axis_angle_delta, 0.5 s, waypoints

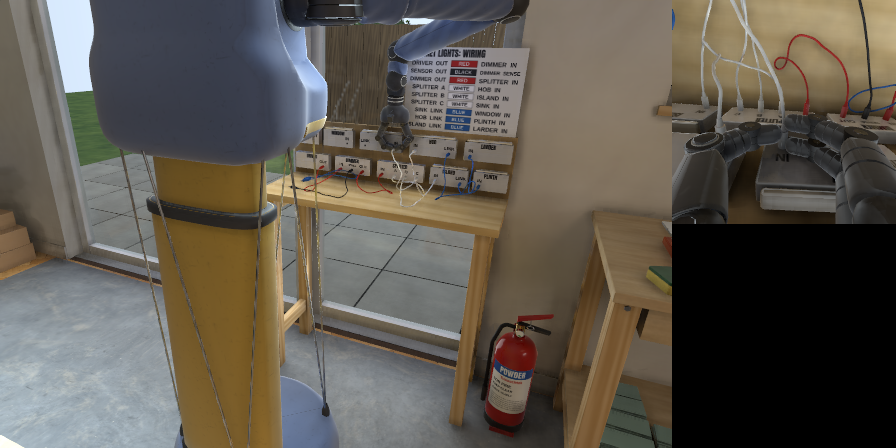R 730 -225 1008, 10 0 -100, 3 100 0, 2, tips 0 -14 159, 15 9 160, -15 13 160. Camera -963 -661 1377, 86 34 -37, 38 -93 1

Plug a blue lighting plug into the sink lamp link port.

position: -0.1 0.0 0.1; gripper: 2.1; thumb: 0.0 -0.9 0.0; index: 0.0 1.3 0.0; middle: 0.0 0.9 0.0
